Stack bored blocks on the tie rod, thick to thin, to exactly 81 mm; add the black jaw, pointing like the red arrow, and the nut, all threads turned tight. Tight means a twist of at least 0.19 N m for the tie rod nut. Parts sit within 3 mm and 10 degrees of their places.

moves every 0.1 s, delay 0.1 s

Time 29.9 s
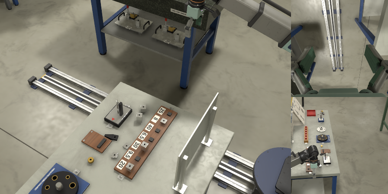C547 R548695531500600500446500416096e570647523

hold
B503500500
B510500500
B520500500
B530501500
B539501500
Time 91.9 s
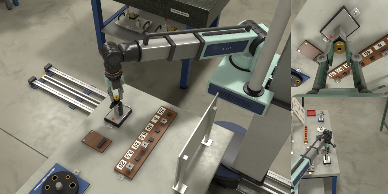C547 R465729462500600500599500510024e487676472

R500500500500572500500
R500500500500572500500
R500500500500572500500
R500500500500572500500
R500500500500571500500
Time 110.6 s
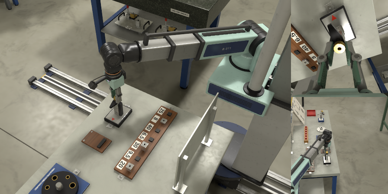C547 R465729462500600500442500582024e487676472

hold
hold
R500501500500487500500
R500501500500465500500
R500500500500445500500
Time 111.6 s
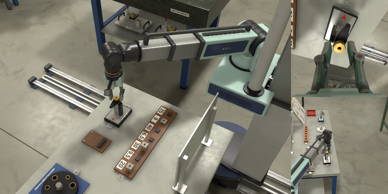C547 R465728462500600500400500492032e488676472

R500500500500429500500
R500500500500429499500
R500500500500429499500
R500500500500428500500
R500500500500428500500
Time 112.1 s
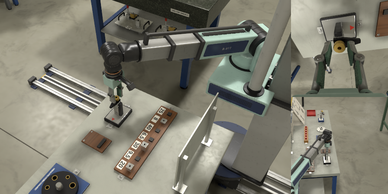C547 R465728462500600500457500410032e487676472

R500500500500428500500
R500500500500429500500
R500500500500429500500
R500500500500429500500
R500500500500428500500
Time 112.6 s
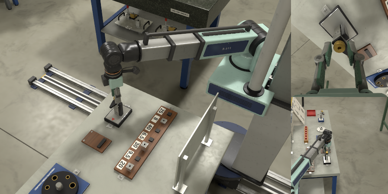C547 R465728462500600500556500417032e487676472

R500500500500428500500
R500500500500428500500
R500500500500429500500
R500500500500429500500
R500500500500428500500
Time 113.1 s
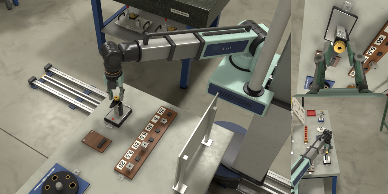C547 R465728462500600500600500507032e487676472

R500500500500428500500
R500500500500441500500
R500500500500463500500
hold
hold
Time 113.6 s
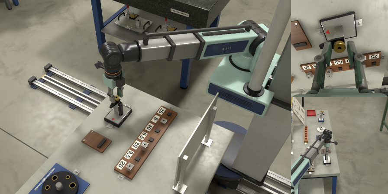C547 R465728462500600500562500579032e487676472

hold
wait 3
R500501500
hold
hold
hold
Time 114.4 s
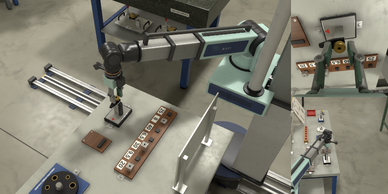C547 R465729462500600500560500580032e487676472

R500500500500500500468
hold
hold
hold
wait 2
R500500500500504500500
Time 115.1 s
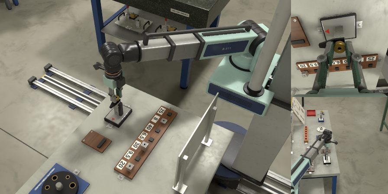C547 R465729462500600500560500580024e487676472

R500500500500522500500
R500500500500544500500
R500500500500560500500
R500500500500567500500
R500500500500568500500
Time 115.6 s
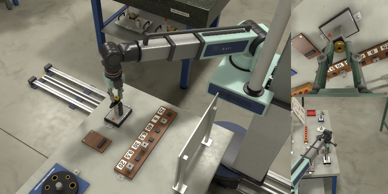C547 R465729462500600500595500532024e487676472

R500500500500569500500
R500500500500569500500
R500500500500569500500
R500500500500569500500
R500500500500569500500
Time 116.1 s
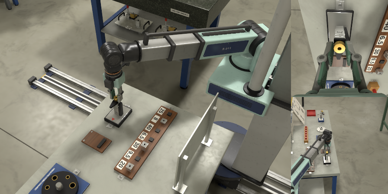C547 R465729462500600500578500437024e487676472

R500500500500569500500
R500500500500569500500
R500500500500569500500
R500500500500569500500
R500500500500569500500
